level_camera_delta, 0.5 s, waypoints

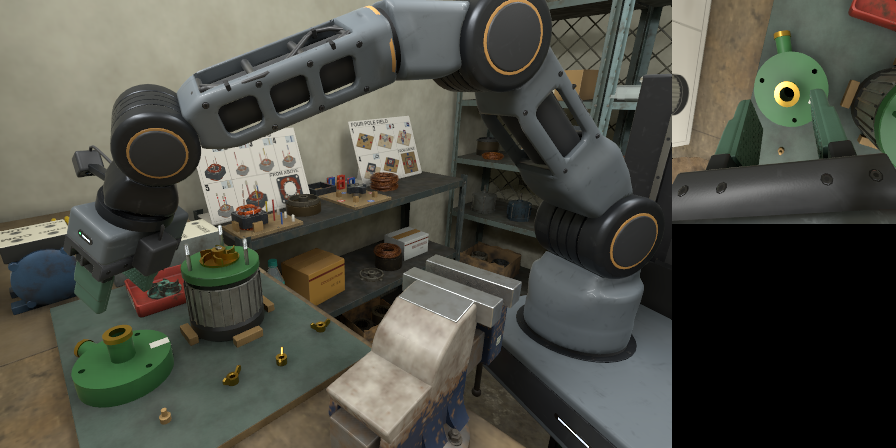R -249 201 373, -47 87 15, 41 6 91, 46. Base. Camera 1259, -1 34 94, 100 2 0

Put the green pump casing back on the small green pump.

R503516496506499500500 B500500500
